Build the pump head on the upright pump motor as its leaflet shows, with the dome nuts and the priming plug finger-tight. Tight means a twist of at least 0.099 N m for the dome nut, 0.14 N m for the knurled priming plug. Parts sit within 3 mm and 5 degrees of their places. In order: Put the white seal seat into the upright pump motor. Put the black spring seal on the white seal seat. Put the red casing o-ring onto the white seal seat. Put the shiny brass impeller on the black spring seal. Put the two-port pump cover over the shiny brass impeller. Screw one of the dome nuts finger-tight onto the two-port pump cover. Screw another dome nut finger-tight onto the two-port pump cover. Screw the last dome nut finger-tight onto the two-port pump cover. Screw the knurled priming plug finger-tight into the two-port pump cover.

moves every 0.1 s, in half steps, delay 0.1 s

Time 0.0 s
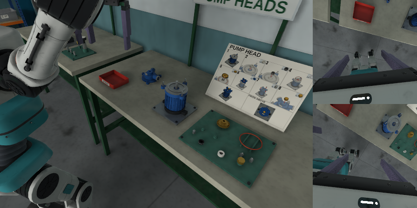C539 R462559404500600500592500462128e468510332 L406572450500600500592500462128e334519464

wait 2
R504500498500502500500
R510500497502504502500
R515502493504508502500
R521502489506510502500e502514478
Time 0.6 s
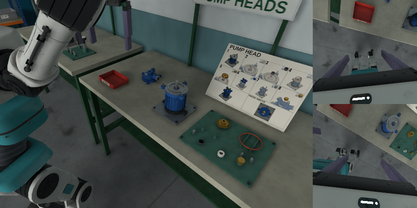C539 R464559403499600501591502459128e469511330 L406572450500600500592500462128e334519464

R525502488508512505500e502518474
R529504486508516507500e506524472
R533510484508518507500e508530470
R535512482509518509500e510536469
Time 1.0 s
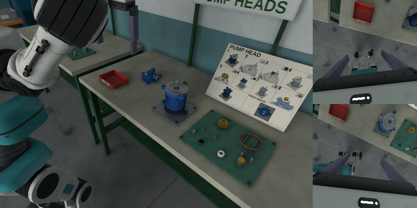C539 R470560400495600508586508449128e470517324 L406572450500600500592500462128e334519464

R535516482509520509500e512542469
R537522483509520511500e514546473
R537528485507520513500e516550475
R535532488507518515500e518554479
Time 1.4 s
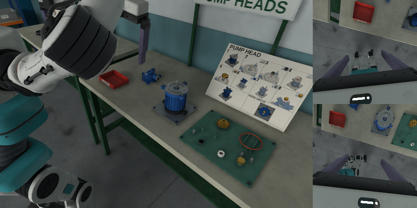C539 R477564397489598515577519439128e473524319 L406572449500600500592500462128e334519464

R531538492507516515500e519558483
R526542498507516515500e521562489
R522546504505514514500e522562498
R517548511503510516500e526562508
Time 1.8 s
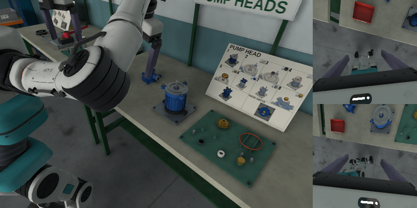C539 R484574396478595524565532431128e478541315 L406572449500600500592500462128e334519464

R511550519501508516500e529560518
R506550526499506512500e528556524
R500548534497502510500e528550530
R495544538497500510500e531546542
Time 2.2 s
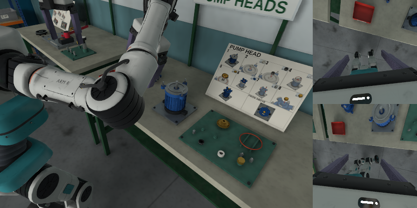C539 R485585402469592525558539429128e484553320 L406572449500600500592500462128e334519464

R493540542496498506500e529538544
R493536544494496502500e527524548
R491532543492496499500e523516550
R491526543492496495500e520510552
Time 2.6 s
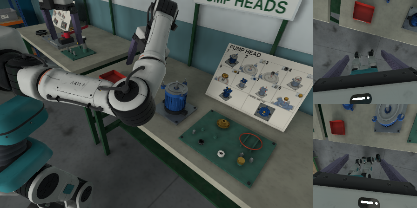C539 R483593411466592520559538428128e490559330 L406572450500600500592500462128e334519464

R491522541490496493500e518506553
R495516538491496491500e514492551 Le500496500
R497510536491496487500e511482547 Le500498498
R504504534491496483500e509478549
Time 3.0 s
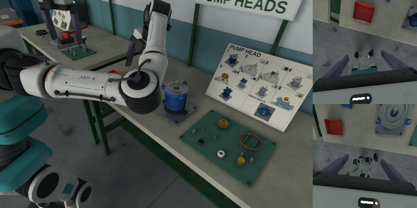C539 R482596418470594514562531428128e493560338 L406573450500600500592500462128e334518464

R506502530489498481500e505472540
R508500523491500483500e503472536
R511496519493500483500e502474530
R513496515493500483500e498468524
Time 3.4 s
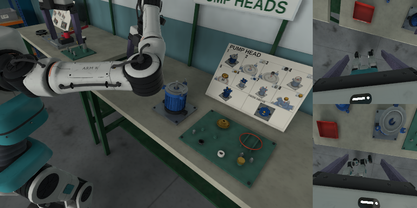C539 R484596425484598505567515427128e494553350 L406572449500600500592500462128e334518463

R515492513495502484500e497468518
R515490509495504486500e497474514
R514492505495502488500e497478512
R514492503497502488500e497484510
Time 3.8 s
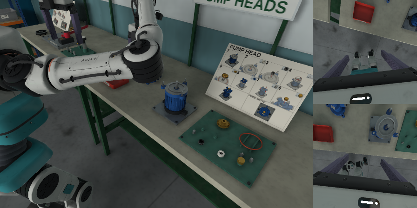C539 R487595427495600501567505425128e494547353 L406572449500600500592500462128e334518463

R510492503499502490500e497486508
R506496502498502494500
R504498502
hold
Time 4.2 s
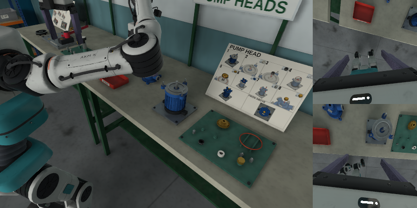C539 R489593427500600500566500424128e493545355 L406572450500600500592500462128e334518463

hold
hold
B500500497
B500500490
B500500479
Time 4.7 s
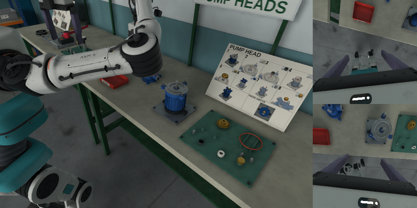C539 R489593427500600500565500424128e493545354 L407572449500600500592500461128e334518463

R502500498 B500500468
L502500498 B500500457
B500500448
R500500498 B500500440
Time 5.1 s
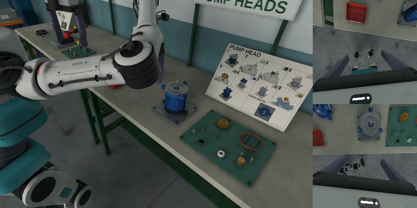C539 R495593412500600500557500418128e491545342 L415572443500600500587500451128e343518465

B500500433
R500500498 B500500427
R500500498 B500500424
L500500498 B500500422
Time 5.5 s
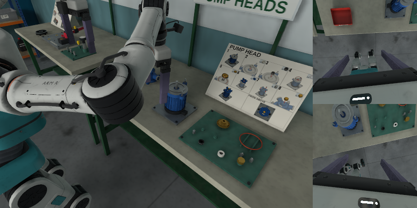C539 R501594378500600500535501406128e479545308 L431572428500600500573500432128e368518465

B500500422
B500500423
B500500427
B500500431
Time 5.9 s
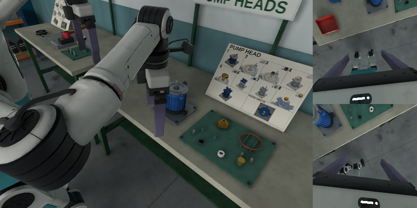C539 R499593348500600501515501401128e466545287 L441572411499600500558500418128e384518462

B500500437
B500500445
R500500500498500500500 B500500454
R500500502 L500500502 B500500463
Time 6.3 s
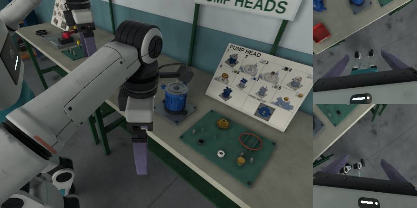C539 R492593320500600500496500400128e445545265 L447572393500600500541500409128e404518453

B500500474
R500500502 B500500485
R502500504 L500500502 B502500492
B509500487
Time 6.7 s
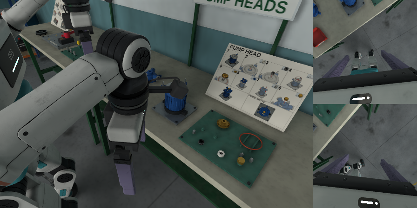C539 R489594313500600500490500400128e439545261 L448572389500600500536500407128e409518451

L502500502 B520500473
R502502496 B532499456
L504502498 B541498443
L502502496 B546497435
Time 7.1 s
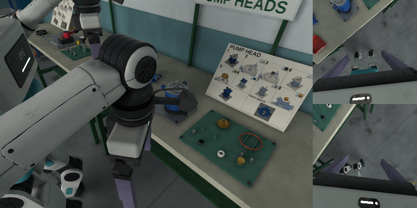C539 R493593302500600500478500402128e437545255 L462572382500600500524500403128e430518448

B548497432
B546497434
B542497440
B535498450
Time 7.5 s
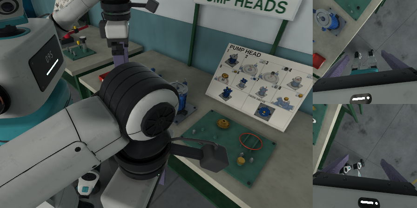C539 R497594281500600500459500409128e432545247 L482573366500600500504500400128e464518437

B525499464
L498498502 B513500481
L498498504 B504500497
R500498504 B502500512
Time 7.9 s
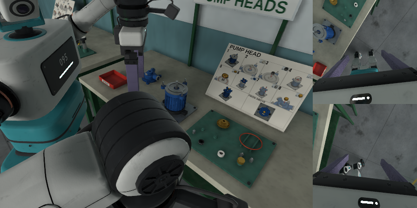C539 R497594274500600500453500412128e430545244 L488573359499600501497501400128e475519432

B506500525
B512500536
L504502502 B516501546
R502500502 B518501556
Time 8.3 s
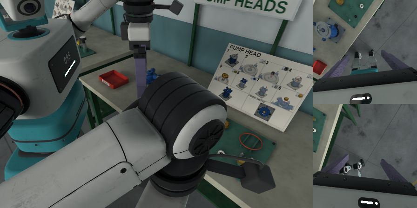C539 R511594285500600500462500407128e449545249 L494572369500600500508500400128e473518440

R502498504500498500500 B520501564
L500500502 B522501570
B524502574
B524502576
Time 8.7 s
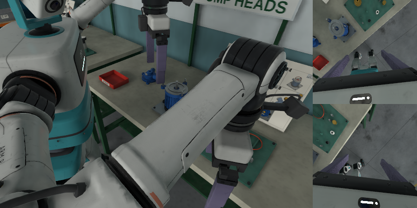C539 R538594312500600500483500401128e484544263 L503572390500600500528500404128e468519456

B523502576
B522501573
B521501569
B520501563
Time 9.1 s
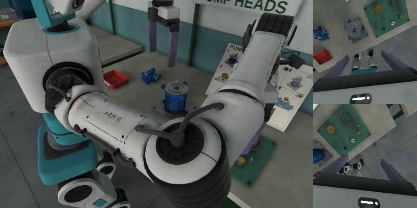C539 R558593346500600500506500400128e517544287 L507572415500600500549500413128e458519470

B517501554
B514501544
R498500496 B510501533
B507500522
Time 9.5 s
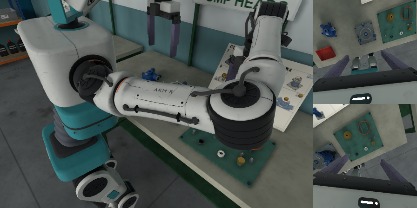C539 R567593368500600500519500402128e532544302 L507573429500600500560500420128e452519477

hold
R500498496 L500498496
L500498496
hold
